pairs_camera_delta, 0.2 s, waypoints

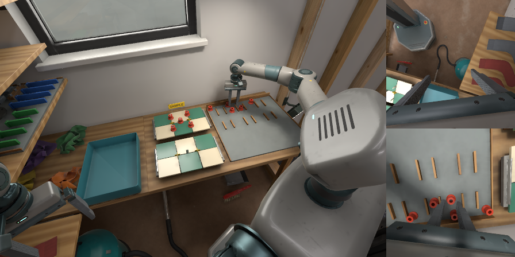R 268 -167 1196, 6 71 70, -100 0 8, 36. L -339 273 467, 6 71 70, -76 49 -43, 128. Base. Camera 817, -6 -71 -70

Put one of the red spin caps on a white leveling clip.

R: position x=-1 y=+2 z=+2 rotation rx=+0.3 ry=+0.0 rz=-0.1 | L: position x=+0 y=+0 z=+0 rotation rx=+0.0 ry=+0.0 rz=+0.0
